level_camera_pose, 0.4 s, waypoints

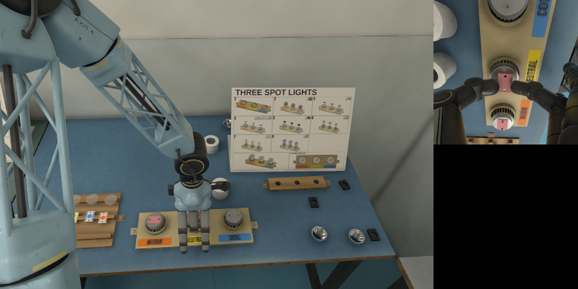R -50 815 481, 0 100 0, 7 0 -100, 16, tips 0 -22 158, 30 100 173, 0 18 160, -30 100 174. Base. Camera 873, 2 72 69, 100 -2 0
R488704370500600500507500400016t500500500i500500500m500500500r500500500 B500500500

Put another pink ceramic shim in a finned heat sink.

R488705371500600500507500400001t500503498m500494497
